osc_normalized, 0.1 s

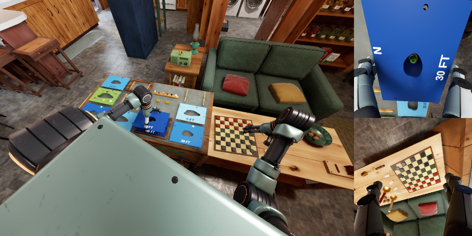R 544 -195 176, 16 0 -99, 0 100 0, 126, tips 0 -75 146, 12 74 147, -12 74 147. L 362 393 92, 0 0 -100, -95 -32 0, 126, tips 0 83 141, 12 -82 142, -12 -82 142. Base. Head 32 58. Camera 111 38 757, 45 28 -85, 53 -85 0

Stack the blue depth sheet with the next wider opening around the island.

[0.000, 0.000, 0.000, 0.000, 0.000, 0.000, -1.00, 0.000, 0.000, 0.000, 0.000, 0.000, 0.000, 0.000, 0.000, 0.000, 0.000, 0.000, 0.000, 0.000, 0.000, 0.000, -1.00, 0.000, 0.000, 0.000, 0.000, 0.000, 0.000, 0.000, 0.000, 0.000, 0.000, 0.000, 0.000, 0.000, 0.000]
